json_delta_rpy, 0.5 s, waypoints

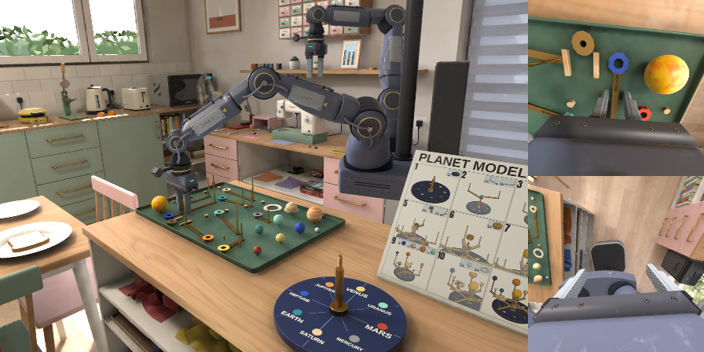R 354 -131 1247, 0 0 -100, 0 -100 0, 110. L 560 504 859, 0 0 -100, 95 -30 0, 26. Base. Camera -215 1416 1317, 45 -85 -29, -89 -46 -3

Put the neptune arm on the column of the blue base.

{"right": {"position": {"x": -0.2, "y": 0.0, "z": 0.0}, "rotation": {"roll": 0.0, "pitch": -0.1, "yaw": 0.0}}, "left": {"position": {"x": -0.4, "y": -0.6, "z": -2.3}, "grip": 0.00}, "base": {"forward": -0.1, "left": -0.1, "turn_left": 0.0}}
